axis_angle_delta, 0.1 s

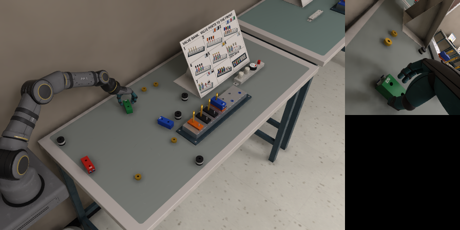R 656 112 38, -1 0 -100, 90 -44 0, 40, tips 13 13 104, 21 66 105, 6 66 105. Base. Camera -71 -867 1173, 51 48 -71, 68 -73 0

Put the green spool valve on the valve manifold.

position: -0.1 -0.1 -1.7; rotation: 0.95 0.18 0.25 0.1; gripper: 4.1; thumb: 0.0 -0.1 0.0; index: 0.0 0.0 0.0; middle: 0.0 0.0 0.0
base: 0.0 0.0 0.0
